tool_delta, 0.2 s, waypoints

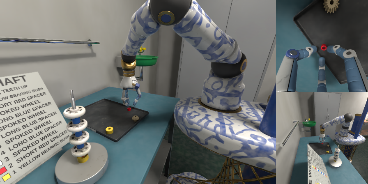R -41 289 638, 2 100 -1, -100 2 5, 30, tips 0 -23 147, 20 11 147, -20 11 147. Base. Camera 338, 0 34 94, 100 -1 0

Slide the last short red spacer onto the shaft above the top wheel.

R500500502499500500500t500500501i500500500m500500500 B500500500
